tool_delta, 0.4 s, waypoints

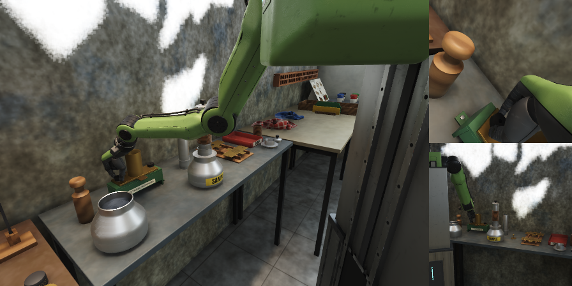R -352 381 709, 5 99 13, -93 0 38, 8, tips 18 32 123, 15 66 125, 6 44 66, -10 41 59. Base. Camera 480, -1 34 94, 100 2 0

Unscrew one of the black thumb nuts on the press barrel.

R503501499491476464492t502540479i509457476m500501497r500501498 B500500500
